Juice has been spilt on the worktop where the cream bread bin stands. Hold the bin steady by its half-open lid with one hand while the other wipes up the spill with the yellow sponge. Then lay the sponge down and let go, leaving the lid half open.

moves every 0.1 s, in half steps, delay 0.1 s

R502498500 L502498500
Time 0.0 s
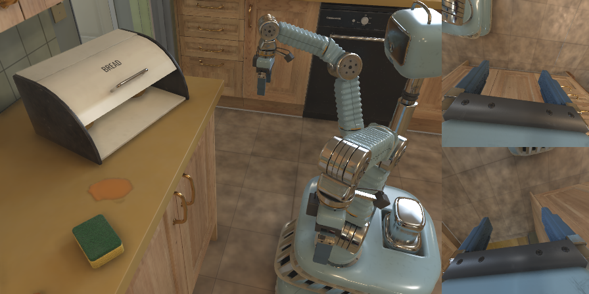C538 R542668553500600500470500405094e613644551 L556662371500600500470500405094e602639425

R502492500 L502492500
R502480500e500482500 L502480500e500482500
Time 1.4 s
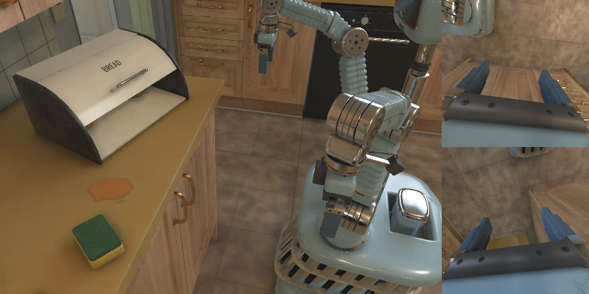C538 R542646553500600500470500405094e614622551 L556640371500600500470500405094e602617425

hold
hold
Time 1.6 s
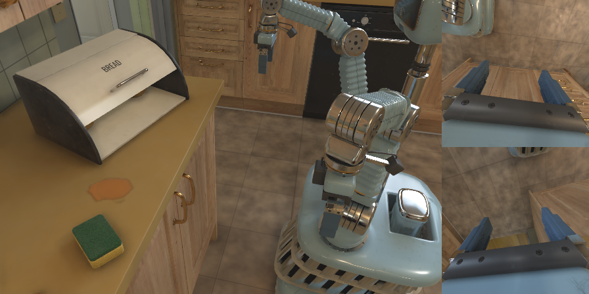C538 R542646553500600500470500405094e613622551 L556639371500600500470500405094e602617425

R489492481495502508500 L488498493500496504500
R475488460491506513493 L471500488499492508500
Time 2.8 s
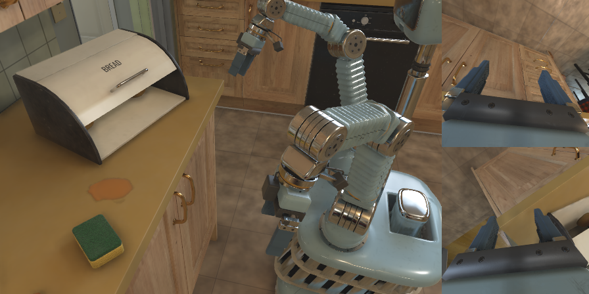C538 R512635516453585477462456419069e609622546 L523641361473596491500491400094e594618415

R433462431479514535500 L417492488494480522500
R435462433479514535495 L419490490497480520500
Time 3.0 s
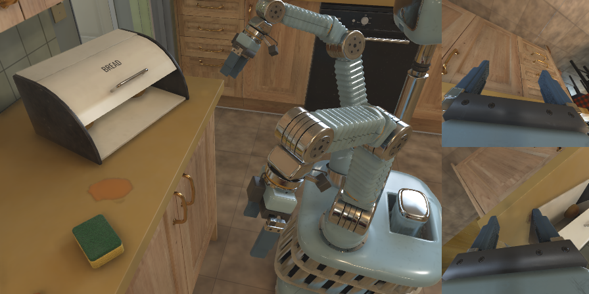C538 R505631509442577473464447424065e608622544 L515641360467594488508490401094e592619413

R435464435479514535500 L418490494497480520500
R436464439479514535496 L418488496496480522500
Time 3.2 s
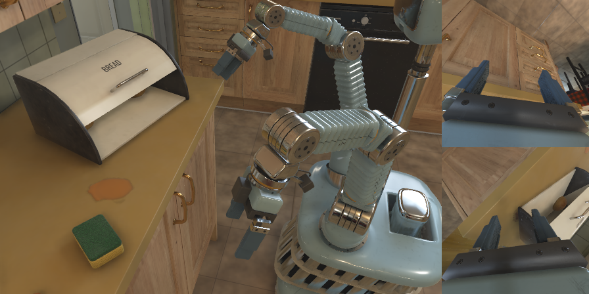C538 R498628502433568471467438429060e607622543 L506640359463591484515490402094e589620410

R440462445480514533500 L418486498494480522500
R440464445479514535495 L416484500494480522500
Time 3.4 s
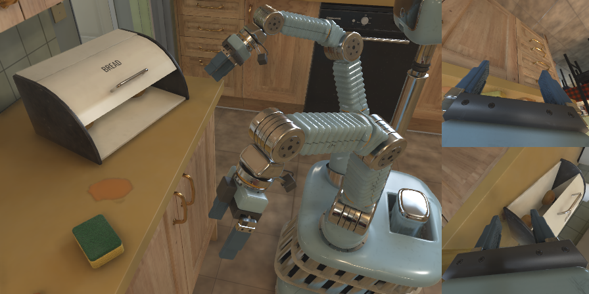C538 R492625496425559470471430435056e605622541 L498639359457588480523490403094e587621407

R442464450479514535500 L416486502494480522500
R443466452479514535496 L417484504496480522500
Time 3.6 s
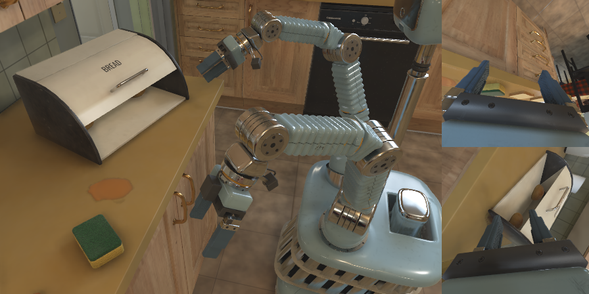C538 R486622491417548471476423442051e603622538 L490639358453585476530490405094e584622404

R447468456479514535500 L417482506497480520500
R449472458479514535495 L419482508497482520500
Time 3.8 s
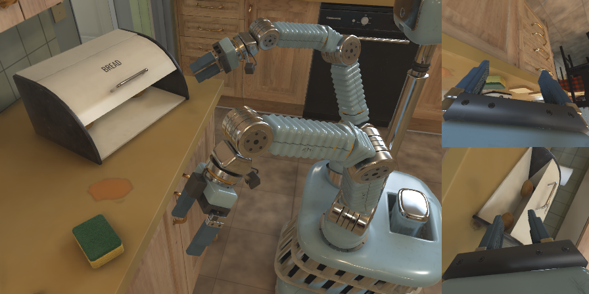C538 R480619486411537472482416448047e602622535 L482637359449581472538491408094e581624400

R451472460479514535500 L419482510495482520500e438536465
R454474465480514533496 L421480512495482520500
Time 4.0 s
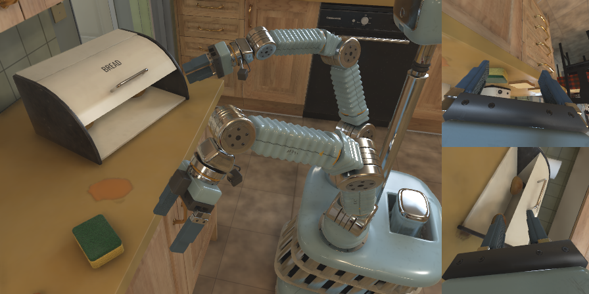C538 R475616482407525474489411455042e600622531 L473636359447578467544493410094e575627396

R462480467482512531500 L427482513497482518500
R466486473484512529500 L435482515497484518500
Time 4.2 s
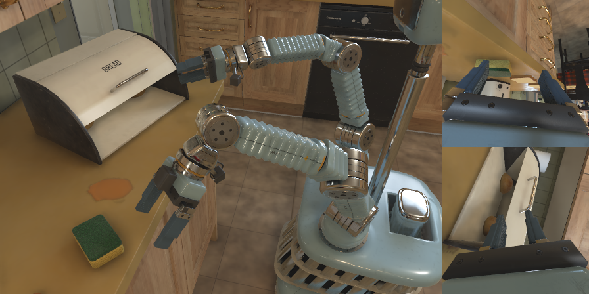C538 R470615478404513477497408462038e599622525 L465635360444574463550494413094e568631393

R470494478484510525495 L445484514497486516500
R477490480486510523500 L453486513497488512500
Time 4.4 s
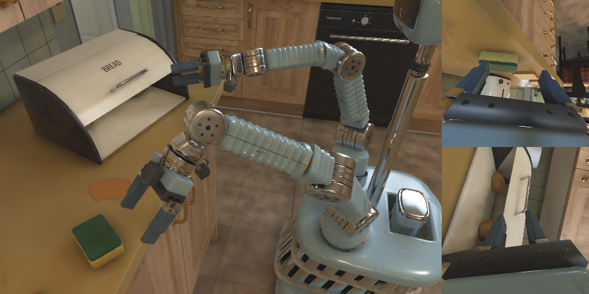C538 R466614475402503480504406466033e600623515 L459633362442571459555496416094e561634393

R483486485486510523500 L459488511497490510500
R485482483486512525496 L463488511497492510500
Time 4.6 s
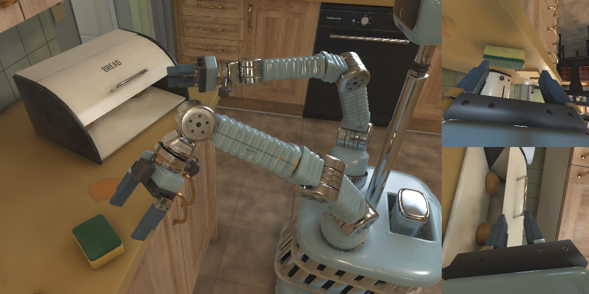C538 R464614473402496483509405471033e600626501 L454633363442569457558498419094e556636395

R481486483484512529500 L467488510497492510500
R481492483484512529500 L473490510497494508500
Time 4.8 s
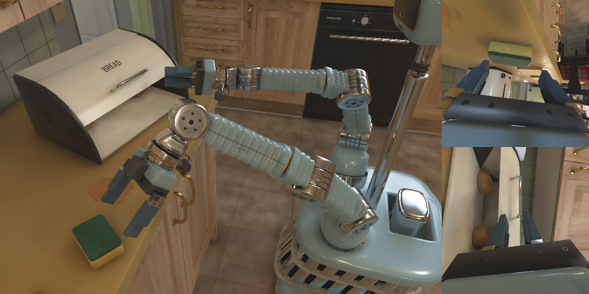C538 R462613471402487487516405475029e600632486 L450632364441566454560499420094e552638397

R485496485486510525500
R491498491491508517500e472564450
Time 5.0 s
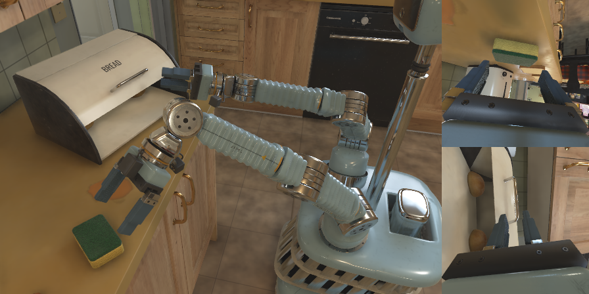C538 R460612469403477491524405479029e596642474 L448631365440565453562500422094e548639400

Re484532479
R500500504498502504497
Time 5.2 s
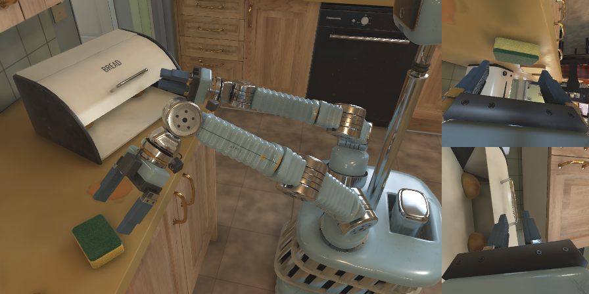C538 R460612468404472493529406481029e594649469 L448631365440564453562500422094e548640400

hold
hold
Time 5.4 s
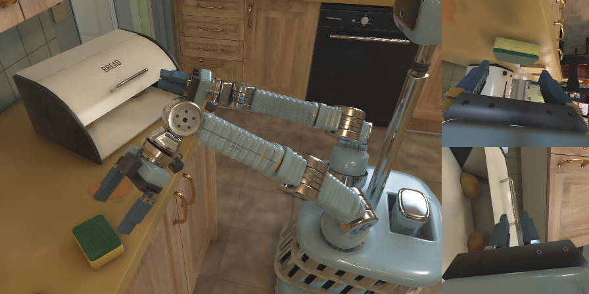C538 R460612468404471494529406482026e593650468 L448631365440564453562500422094e548639400

hold
hold
